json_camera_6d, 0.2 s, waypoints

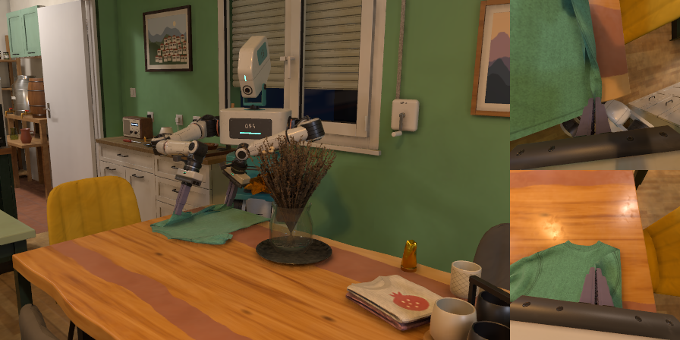R -302 162 1797, -30 95 -10, -61 -11 79, 3. L -116 144 2035, -26 85 45, -63 -50 59, 4. Base. Camera 1342, 0 -98 -20
{"right": {"position": [-0.302, 0.162, 1.797], "rotation": [-0.735, -0.295, -0.611, -0.609, -0.109, 0.786], "gripper": 0.003}, "left": {"position": [-0.116, 0.144, 2.035], "rotation": [-0.730, 0.132, -0.671, -0.633, -0.503, 0.589], "gripper": 0.004}, "base": [0.000, 0.000, 0.000]}

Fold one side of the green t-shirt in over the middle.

{"right": {"position": [-0.293, 0.171, 1.787], "rotation": [-0.694, -0.306, -0.652, -0.630, -0.180, 0.755], "gripper": 0.000}, "left": {"position": [-0.112, 0.147, 2.031], "rotation": [-0.730, 0.131, -0.671, -0.617, -0.549, 0.564], "gripper": 0.006}, "base": [0.000, 0.000, 0.000]}
